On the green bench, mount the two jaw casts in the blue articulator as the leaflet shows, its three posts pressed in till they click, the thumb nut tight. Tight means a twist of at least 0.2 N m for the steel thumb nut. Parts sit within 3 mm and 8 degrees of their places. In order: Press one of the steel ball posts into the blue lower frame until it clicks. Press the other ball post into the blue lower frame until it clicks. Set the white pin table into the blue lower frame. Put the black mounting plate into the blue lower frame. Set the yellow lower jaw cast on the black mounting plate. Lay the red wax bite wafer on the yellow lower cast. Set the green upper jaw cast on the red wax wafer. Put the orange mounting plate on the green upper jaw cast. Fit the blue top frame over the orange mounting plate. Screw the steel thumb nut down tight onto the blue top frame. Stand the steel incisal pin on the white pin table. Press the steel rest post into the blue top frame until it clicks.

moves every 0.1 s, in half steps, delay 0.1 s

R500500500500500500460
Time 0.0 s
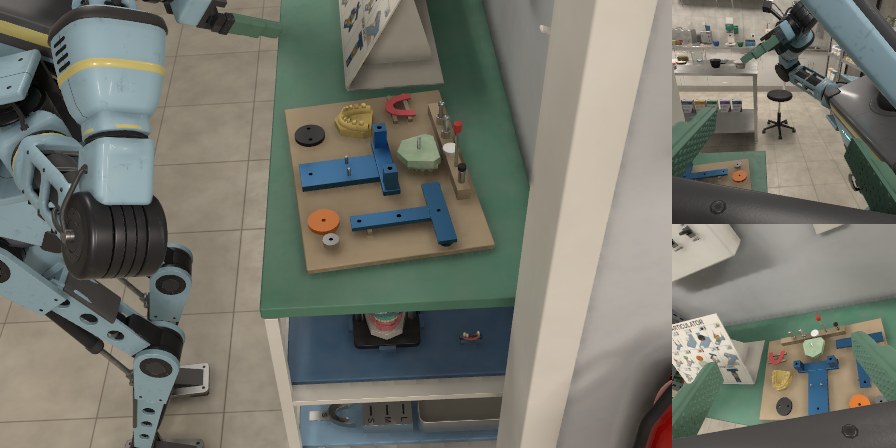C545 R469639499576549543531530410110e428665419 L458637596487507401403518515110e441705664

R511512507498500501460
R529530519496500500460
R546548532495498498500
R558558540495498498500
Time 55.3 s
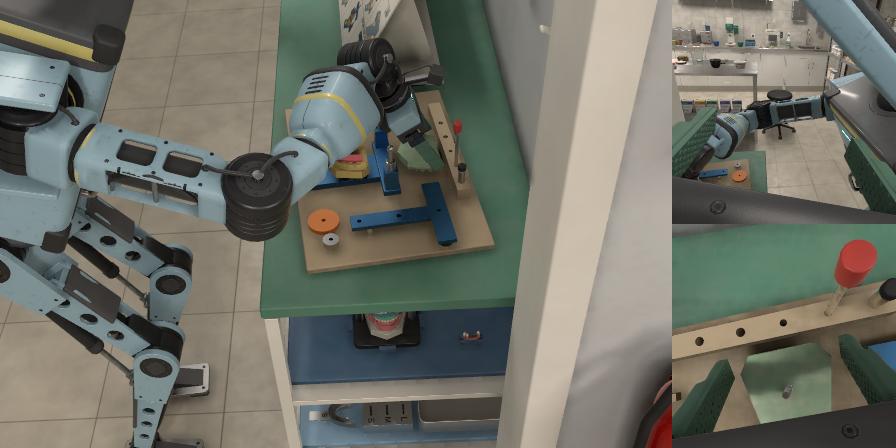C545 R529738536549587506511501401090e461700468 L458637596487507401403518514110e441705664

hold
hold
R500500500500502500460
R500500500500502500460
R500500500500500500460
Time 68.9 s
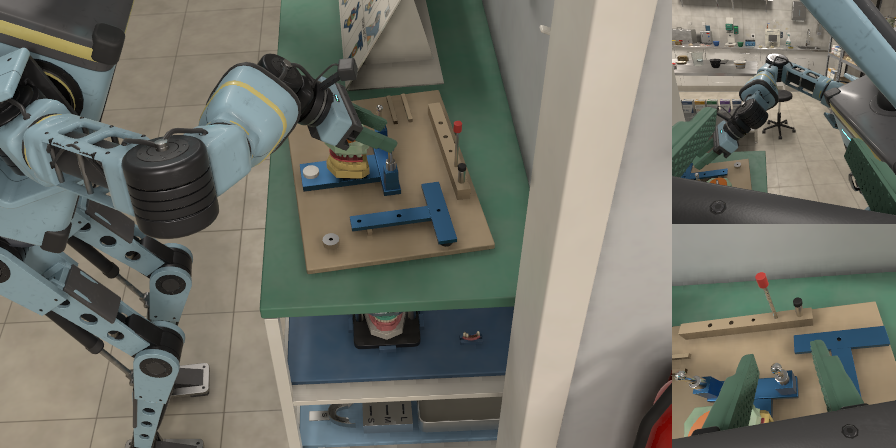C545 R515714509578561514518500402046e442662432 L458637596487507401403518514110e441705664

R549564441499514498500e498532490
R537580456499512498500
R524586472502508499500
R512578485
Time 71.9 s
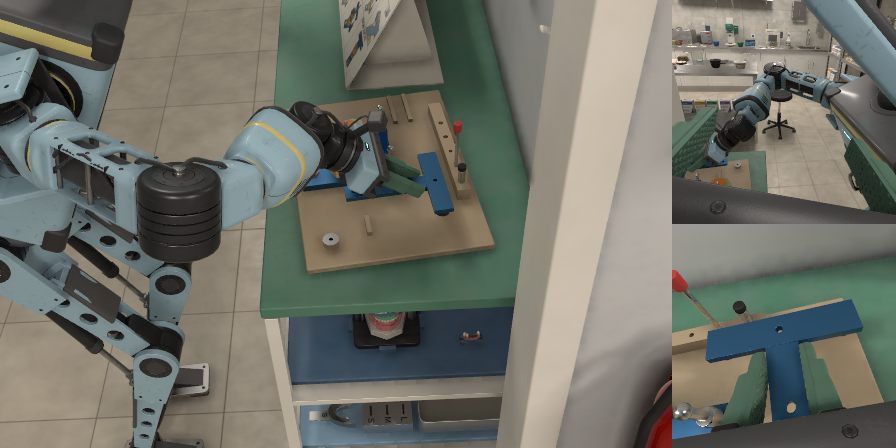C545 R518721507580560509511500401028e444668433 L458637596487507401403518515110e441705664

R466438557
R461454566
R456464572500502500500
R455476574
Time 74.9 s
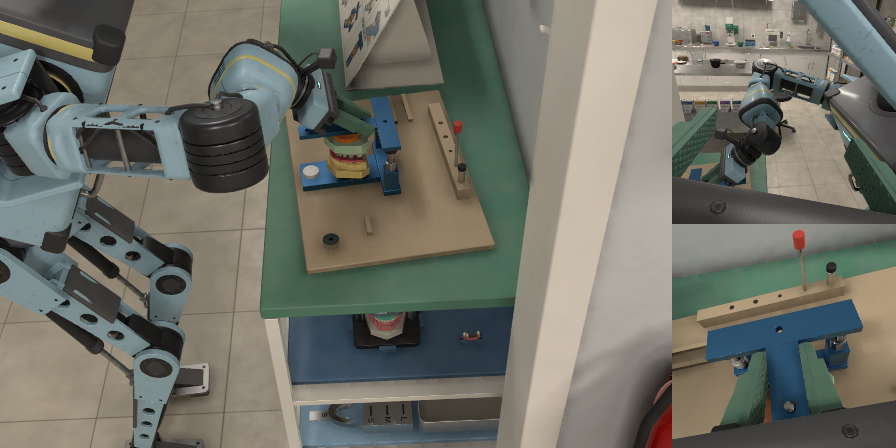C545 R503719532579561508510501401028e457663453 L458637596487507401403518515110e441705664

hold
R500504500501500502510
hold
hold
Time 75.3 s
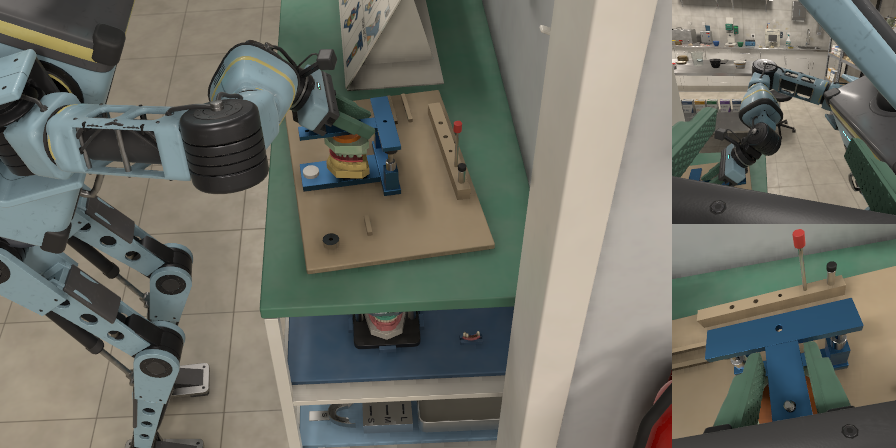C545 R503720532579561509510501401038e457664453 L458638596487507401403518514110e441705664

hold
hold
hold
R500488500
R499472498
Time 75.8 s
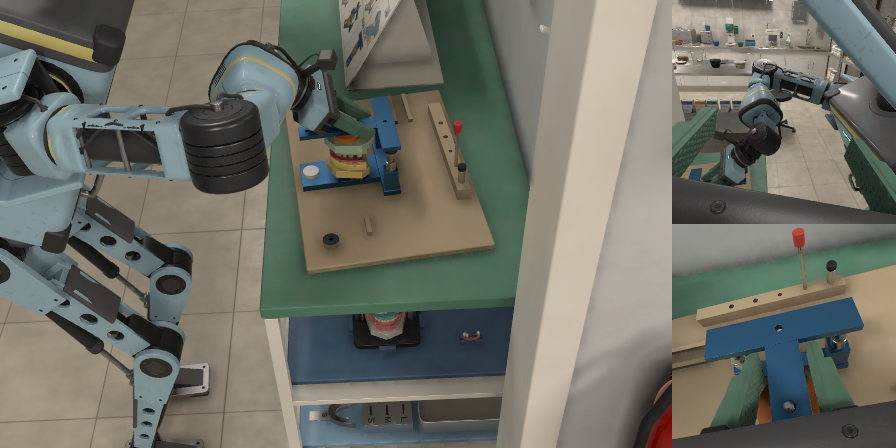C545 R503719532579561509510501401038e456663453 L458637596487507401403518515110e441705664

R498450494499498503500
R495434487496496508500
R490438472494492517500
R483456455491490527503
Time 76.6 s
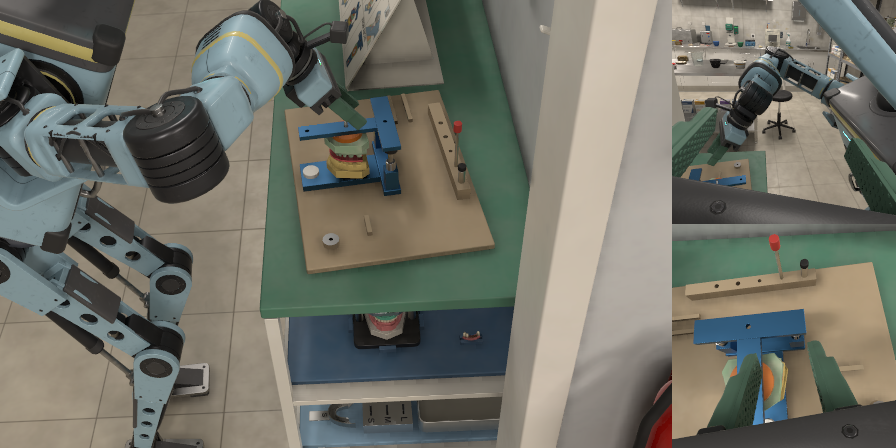C545 R496707516553584510525495403041e444653438 L458637596487507401403518514110e441705664

R477536444490486531500e477512468
R476542447490486531500
R478546446490488531500
R477550444488488532500
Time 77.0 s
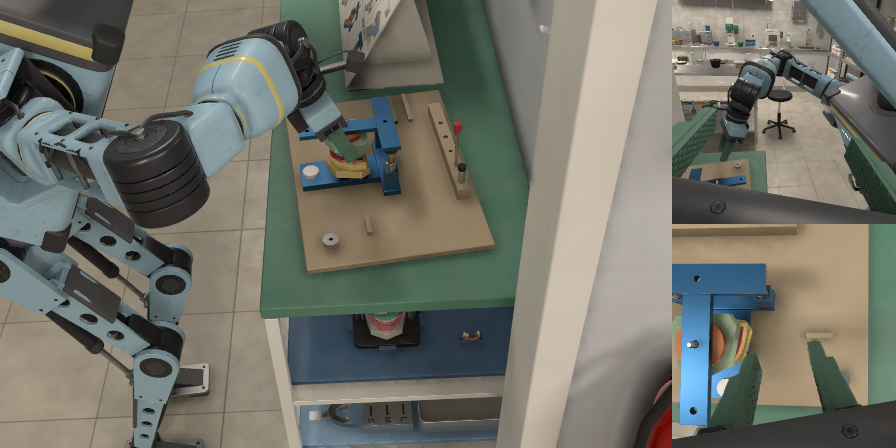C545 R492715506534594508535496406041e440657431 L458637596487507401403518514110e441705664

R475556445488486532500
R475562445490486531500
R478570446490488529500e498528490
R479576450489488528500e502524495
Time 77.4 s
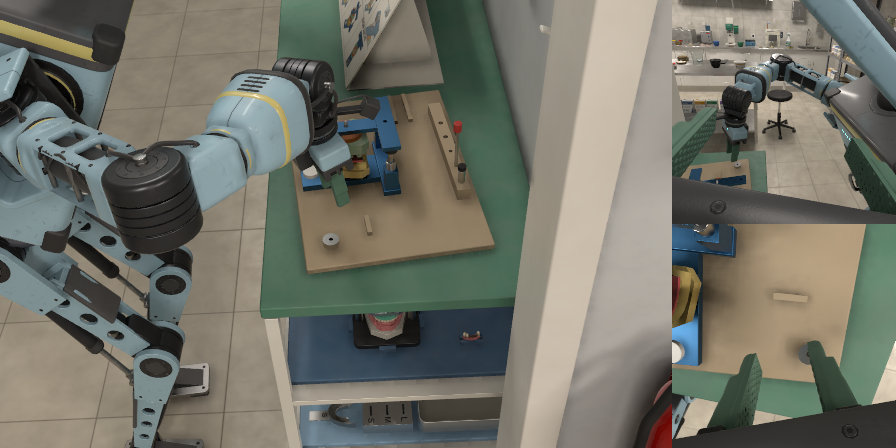C545 R486730492508600502546498411041e438663428 L458638596487507401403518514110e441705664

R485568465492490520500
R490554480496496512500
R497530491
hold
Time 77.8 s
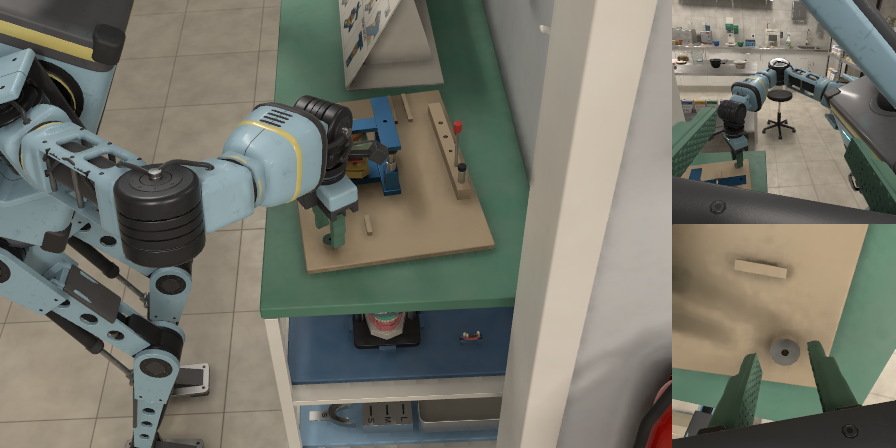C545 R485740488500600499549499413041e440667428 L458637596487507401403518514110e441705664

hold
hold
R501506502
R503514501500502500500
R502516499
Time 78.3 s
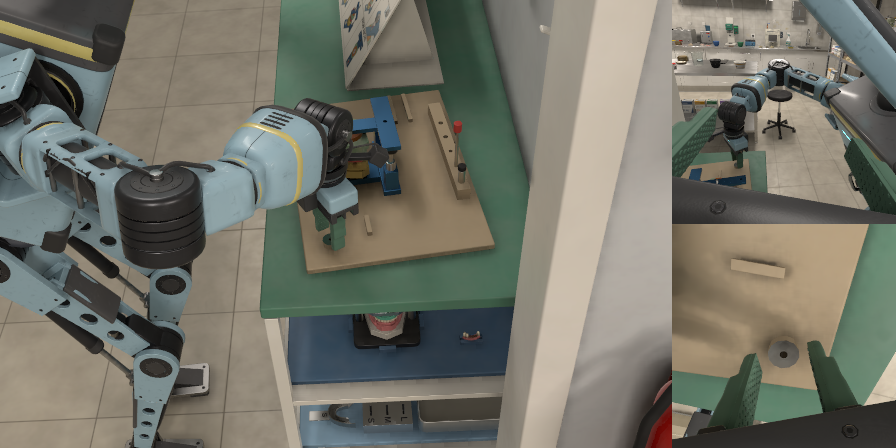C545 R485741488500600499548499412041e440668428 L458637596487507401403518514110e441705664

R500514500
R498510501
R500506500
hold
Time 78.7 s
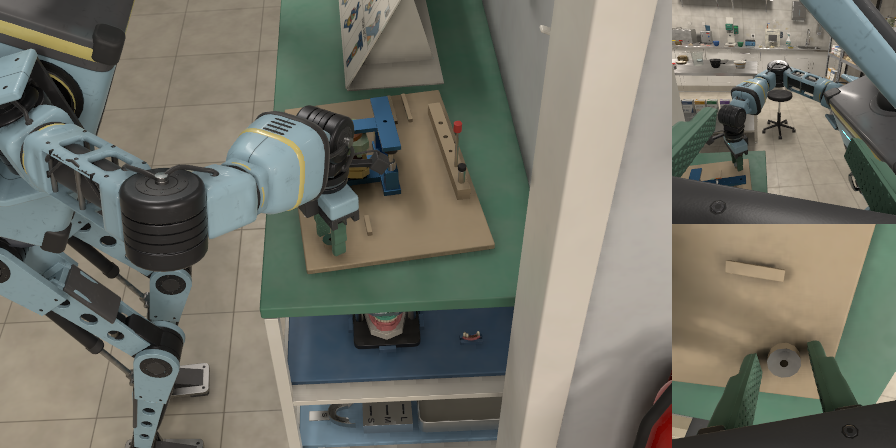C545 R485743488500600499548499412041e440669428 L458637596487507401403518515110e441705664

hold
R500500500500500500460
hold
hold
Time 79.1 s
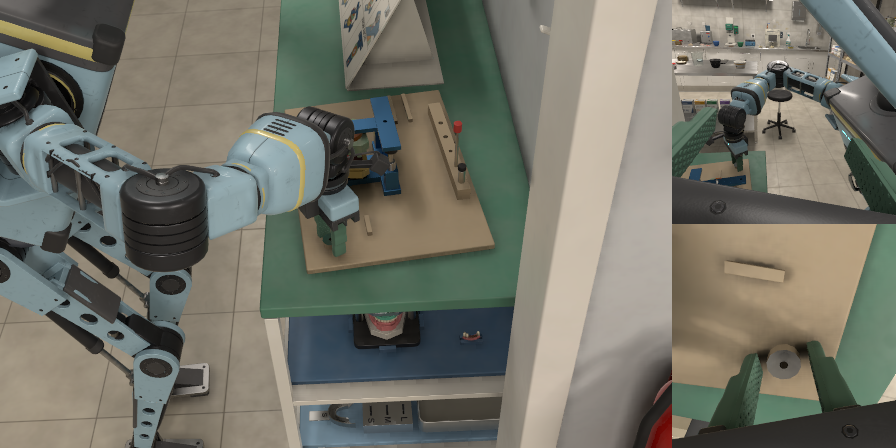C545 R485744488500600499548499412025e440669428 L458637596487507401403518515110e441705664

hold
hold
hold
R500486500
R501468502
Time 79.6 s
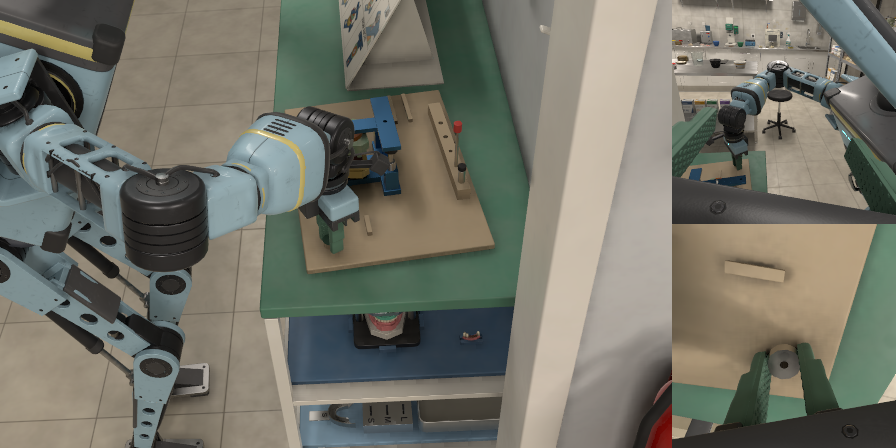C545 R485741488500600499548499412024e440669428 L458637596487507401403518515110e441705664

R502446510e501474504
R503432525500498500500e505466513
R508426544500494500500e517460528
R512432560500494500500
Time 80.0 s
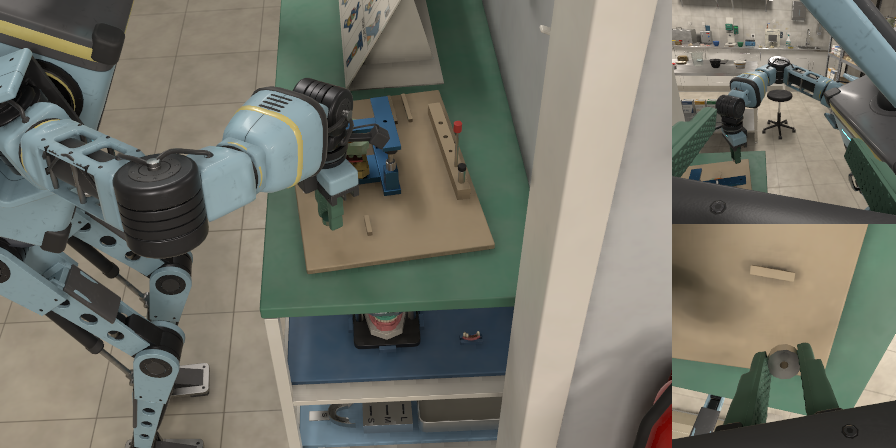C545 R486727495500600499550499413024e441662431 L458637596487507401403518515110e441705664

R514438572500494500500
R514446578500492500500
R516452584500492500500e539470571
R517460585500492500500e537470576
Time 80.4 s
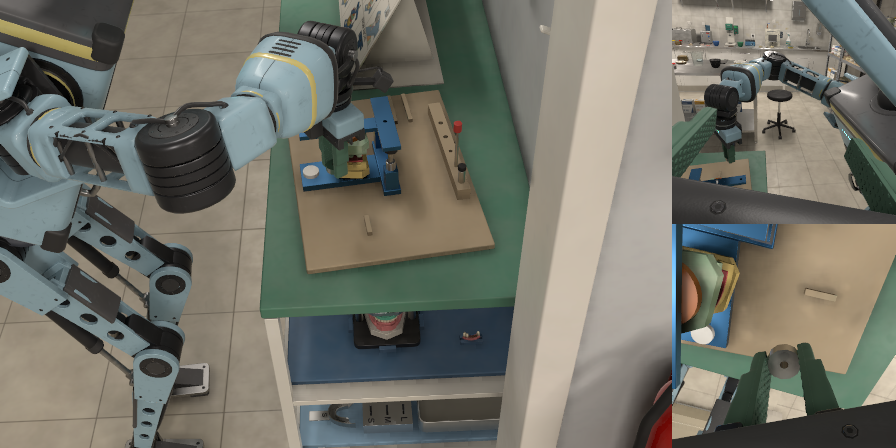C545 R489716513500600499555499416024e449655444 L458638596487507401403518515110e441705664

R516468588500492500500
R517476585500492500500
R513492570500494500500
R510504550
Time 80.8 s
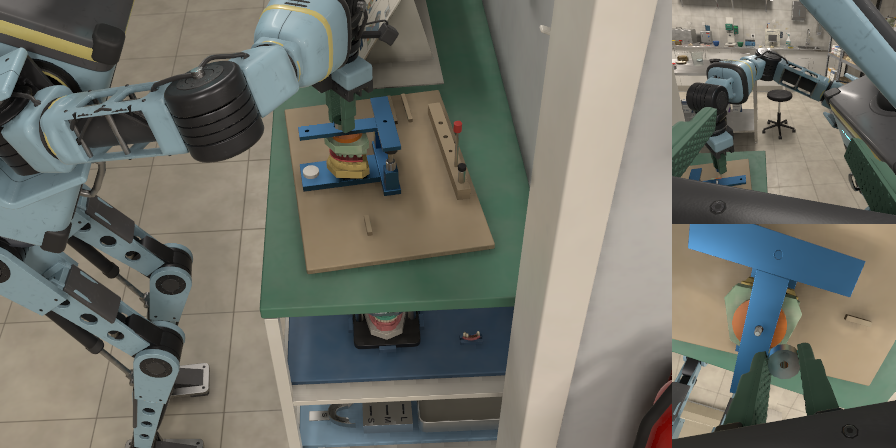C545 R492712528500600499559499419024e456653459 L458637597487507401403518515110e441705664

R505508524502498499500
hold
hold
hold
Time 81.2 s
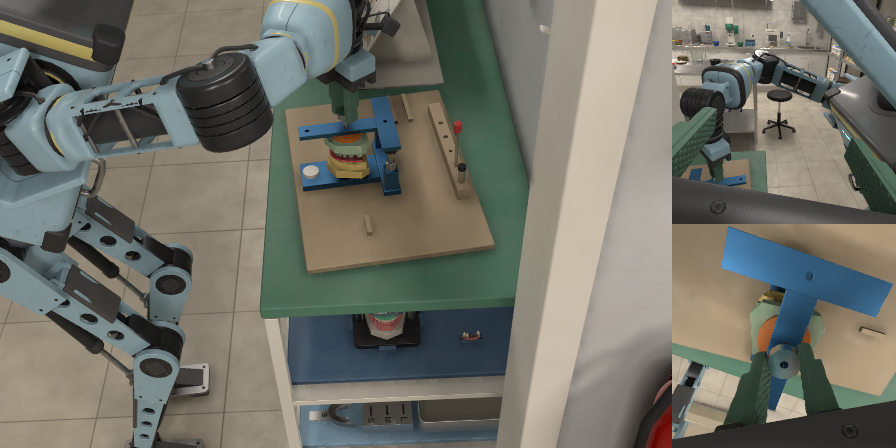C545 R492713531500600499559500420024e457654462 L458637596487507401403518515110e441705664

R500504500
R503506501
R502510499e499494503
R500510500e499494503
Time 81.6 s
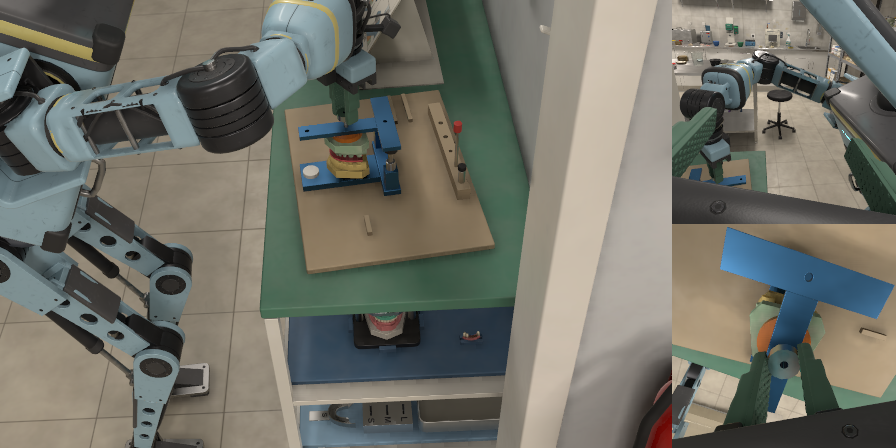C545 R492715531500600499559500420024e458654462 L458637596487507401403518514110e441705664

R498508501e501500502
R500508500e502506499
R500506500
R500504500
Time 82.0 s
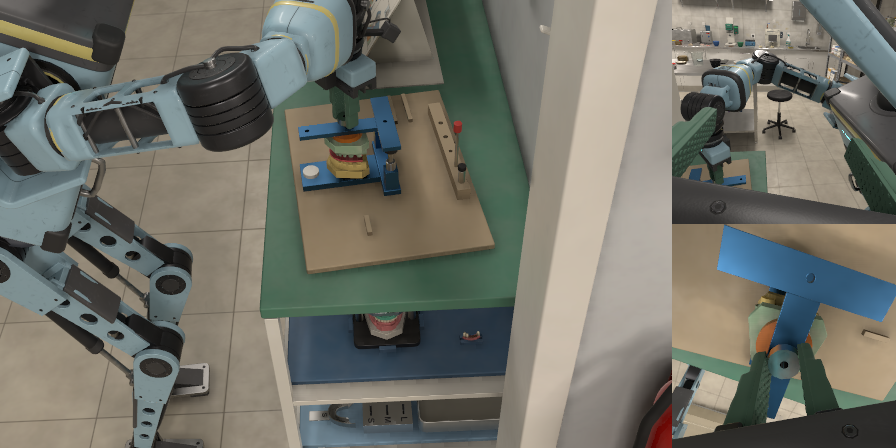C545 R492716531500600499559500420024e458654462 L458637596487507401403518515110e441705664

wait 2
R500506500
R500510500500508500500
R500510500499544498500
R500510500499584498500e497488503
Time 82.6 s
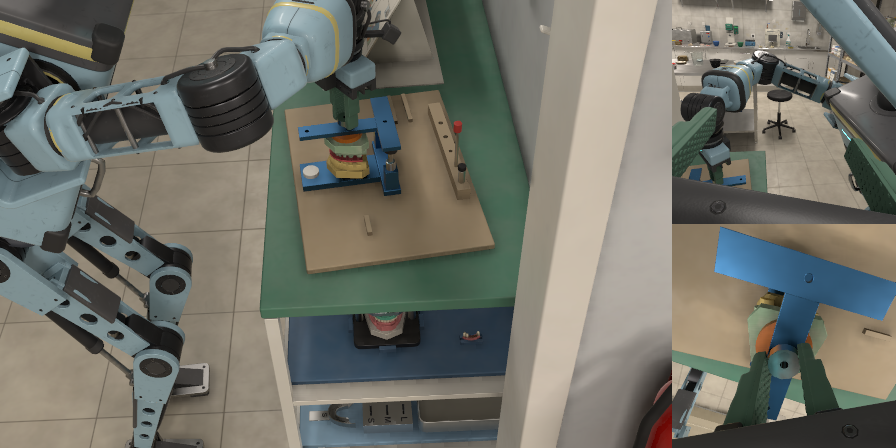C545 R492716531500600499548499412024e458654462 L458637596487507401403518515110e441705664

R500510500500604500500e498488505
R500510500500608500500e498488507
R500510500500608500500e496484506
R500510500500608500500e496484506
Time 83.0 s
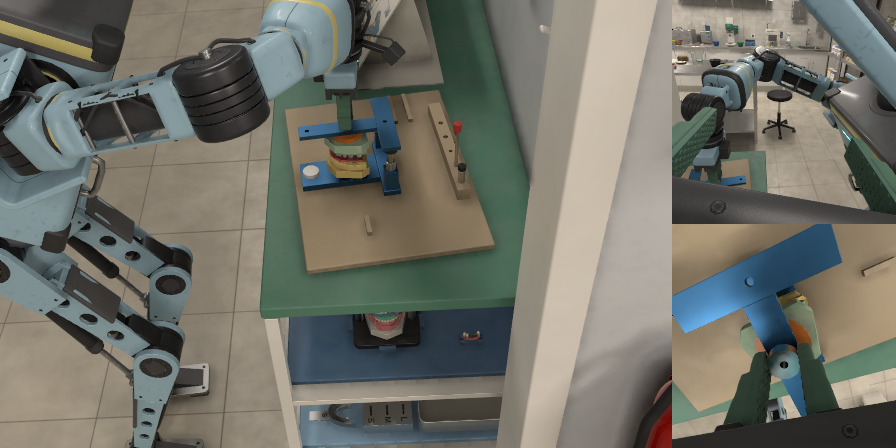C545 R492716531500600500472500404024e457650463 L458637596487507401403518515110e441705664

R500510500498608501500e496486508
R500510500498608501500e495480510
R500510500500610500500e495480510
R500510500500610500500e495482510
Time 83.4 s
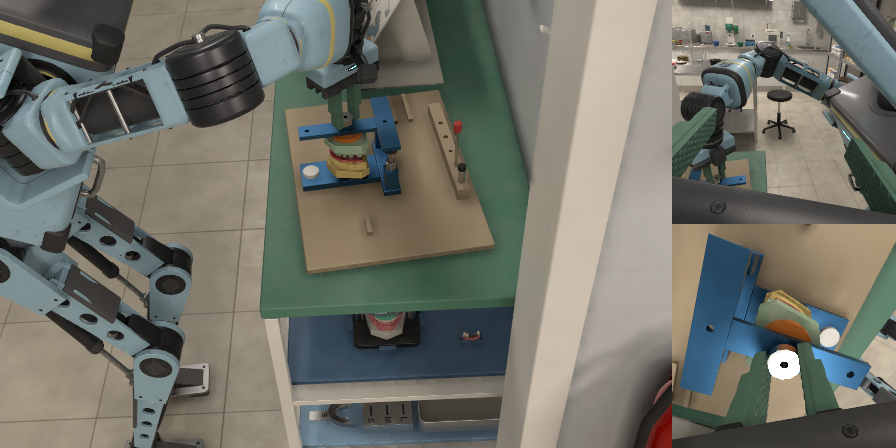C545 R492716531500600500407500463024e455646465 L458637596487507401403518515110e441705664

R501510502500610500500e494480513
R501510502498608501500e492478514
R501508502498608501500e494482513
R500508500500610500500e492480514
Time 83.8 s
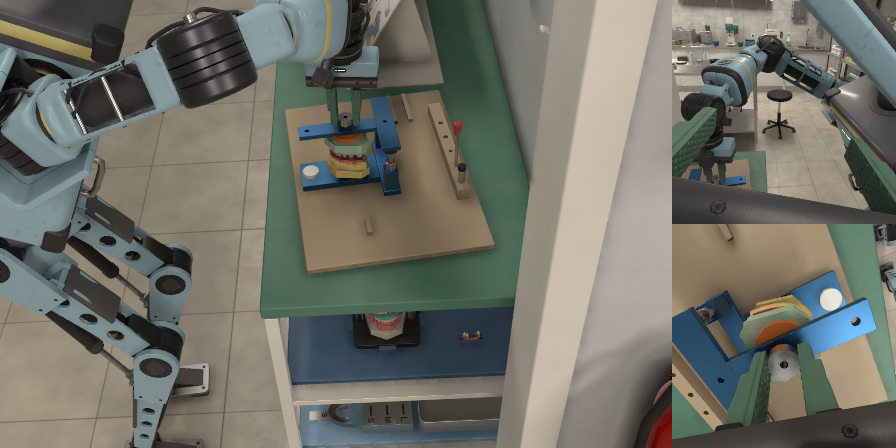C545 R492716531500600499405500532024e454641467 L458637596487507401403518515110e441705664

R500508500500608500500e491476516
R501508502500608500500e490474519
R501508502500606500500e491476521
R501508502500606500500e495486515
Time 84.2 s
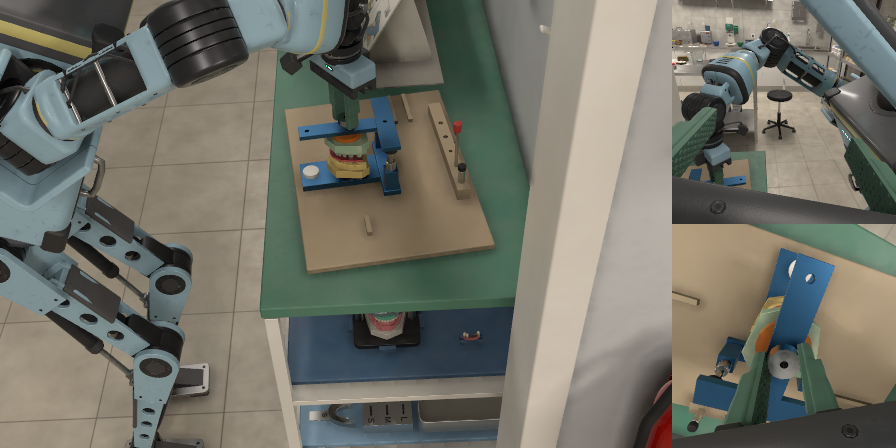C545 R492716531501600499465501594024e451635471 L458637596487507401403518515110e441705664

R500508500500604500500e498494507
R500508500500604500500e503504501
R500508500500604500500e501502502
R500508500500604500500e503504501
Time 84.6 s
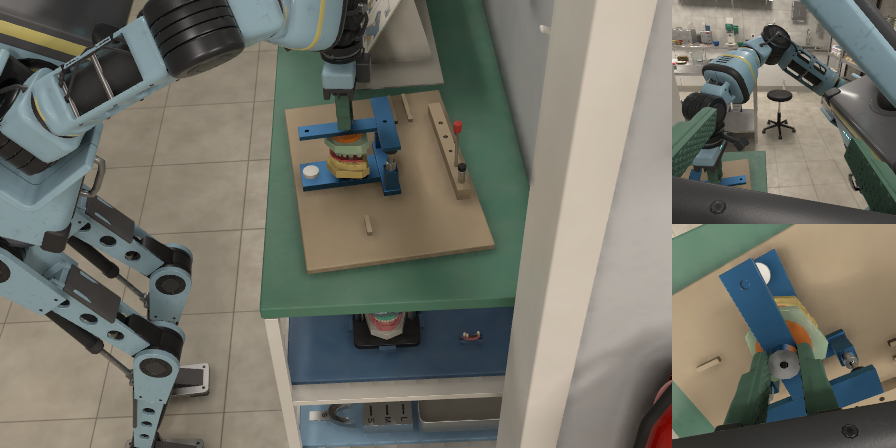C545 R492716531501600499532500595024e451634472 L458638596487507401403518515110e441705664

R500508500500602500500e501500502
R502508499500604500500e503504501
R500508500500604500500e503504501
R500508500500604500500e501500502
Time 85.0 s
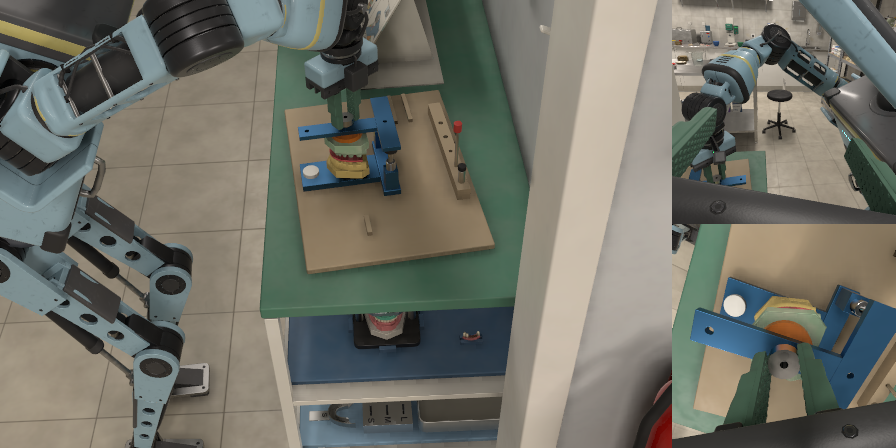C545 R492716531501600499588500547024e451634472 L458637596487507401403518515110e441705664

R500508500500582500500
R500508500500540500500
hold
hold
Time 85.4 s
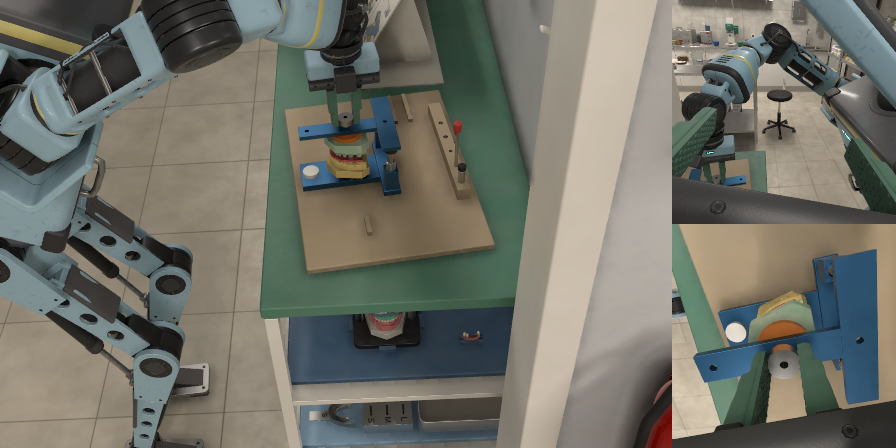C545 R492716531501600499599499512024e450633473 L458637596487507401403518515110e441705664

R500504500
R500500500501500502512e505510492
Re505510492
hold
hold
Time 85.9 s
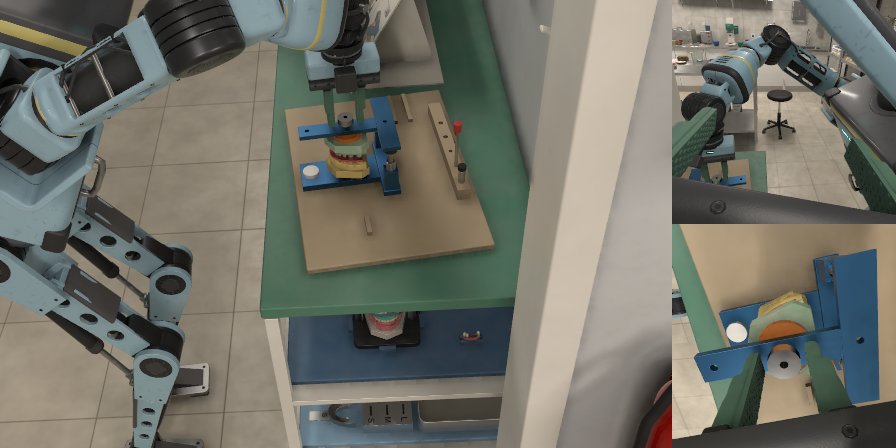C545 R492716531500600499599500512036e451634472 L458637596487507401403518514110e441705664

R500500500500494500500e502506495
R501500502500456500500e517540472
R500502500500418500500e524558461
R501502497500400500500
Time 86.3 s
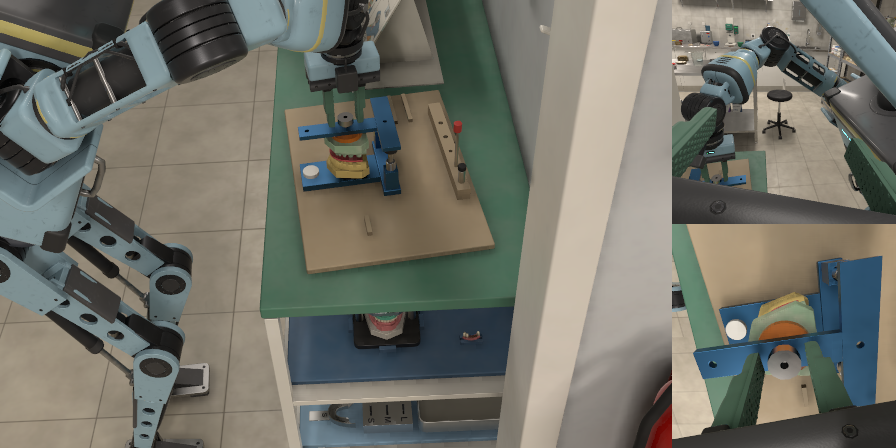C545 R492716532500600499594500534036e454641467 L458637597487507401403518514110e441705664

R500500500500396500500
R501500502502394499500e507522489
R500500500502394499500
R500500500500396500500
